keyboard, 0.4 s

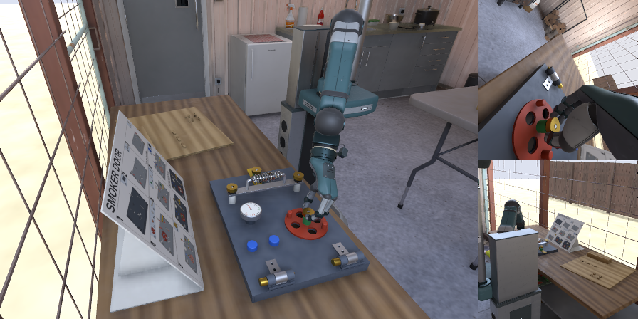R 189 511 563, -38 92 -6, 15 -1 -99, 22, tips 14 25 124, 24 62 126, 6 62 125. Base. Camera 581, 1 53 85, 100 -1 0

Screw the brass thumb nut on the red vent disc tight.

> a1 s1 e17 l14 x16 thumb 1 3 -1 index 0 -1 -1 middle 0 -1 -1
